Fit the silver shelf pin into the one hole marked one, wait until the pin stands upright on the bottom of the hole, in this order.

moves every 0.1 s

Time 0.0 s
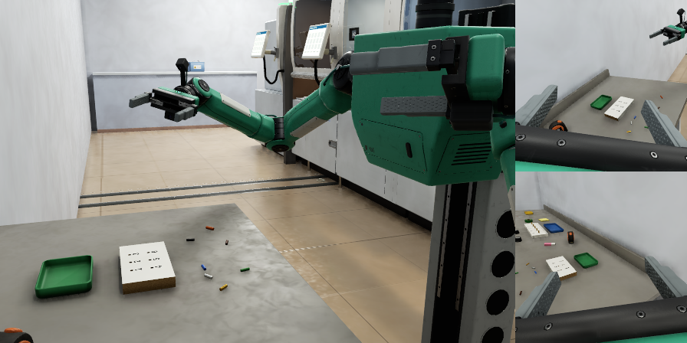C513 R438529518470510405407475527110e516561628 L530507377413507548546542578110e603589376

R501499500 L501499500500500500496
L497503504500500499500
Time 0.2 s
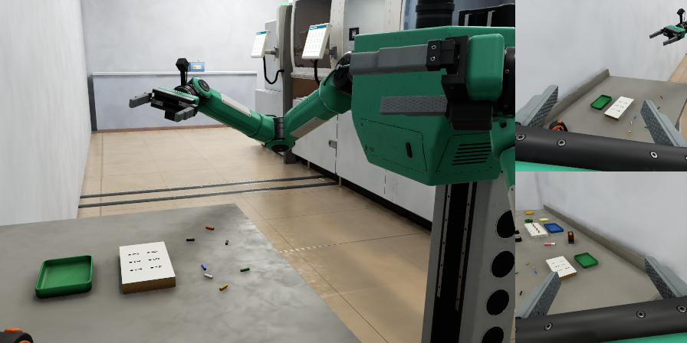C513 R438529518470510405407475527110e516561628 L530507377413507548546542578106e603589376

L490510509500500498489
R501499501 L482519516501500496500
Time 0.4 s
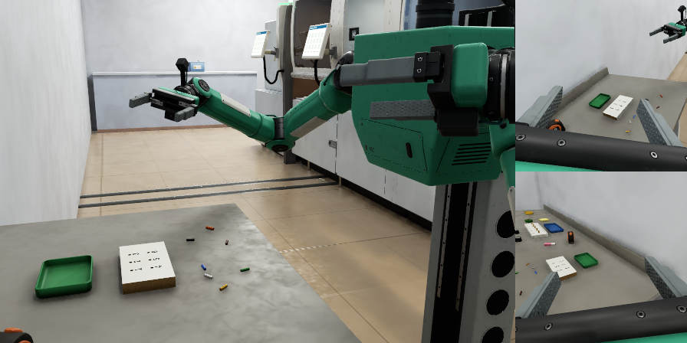C513 R438529518470510405407475527110e516561628 L527510380413509548547541578098e603590377

L475526523501500495492
L471530526501500494500
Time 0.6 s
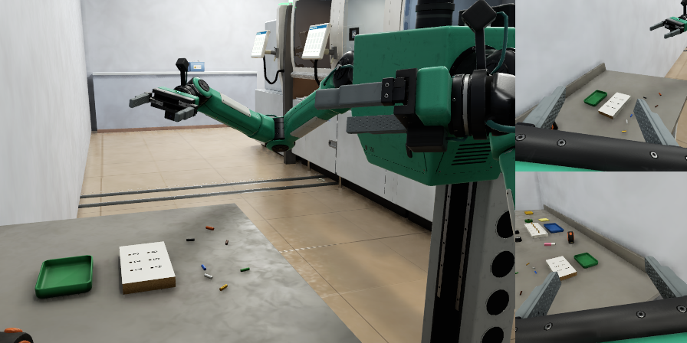C513 R437529518470510405407475527110e516561628 L520517385413512548549538578090e604592380

L470531526501500493490e496511517
L471532525501500493500e494510517
